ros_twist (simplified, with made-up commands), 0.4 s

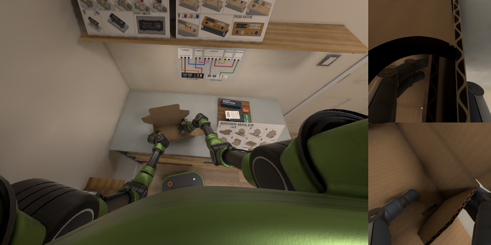R 557 -61 26, 54 55 -63, 84 -43 34, 54, tips 0 -28 143, 12 43 146, -12 43 147. L 522 150 25, 67 -1 -74, -3 100 -4, 7, tips 0 12 144, 12 -10 145, -12 -15 144. Base. Camera 88 -12 966, 46 -8 -88, -18 -98 0

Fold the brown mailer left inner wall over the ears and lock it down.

right_twist: {linear: {x: -0.001, y: 0.000, z: 0.001}, angular: {x: 0.00, y: 0.00, z: 0.00}}
right_gripper: {position: 0.058}
right_thumb: {thumb_x: 0.000, thumb_y: 0.000, thumb_z: 0.000}
right_index: {index_x: 0.000, index_y: 0.000, index_z: 0.000}
right_middle: {middle_x: 0.000, middle_y: 0.000, middle_z: 0.000}
left_twist: {linear: {x: 0.000, y: 0.001, z: -0.006}, angular: {x: 0.01, y: -0.03, z: 0.01}}
left_gripper: {position: 0.001}
left_thumb: {thumb_x: 0.000, thumb_y: 0.000, thumb_z: 0.000}
left_index: {index_x: 0.000, index_y: 0.000, index_z: 0.000}
left_middle: {middle_x: 0.000, middle_y: 0.000, middle_z: 0.000}
cmd_vel: {linear: {x: 0.000, y: 0.000}, angular: {z: 0.000}}
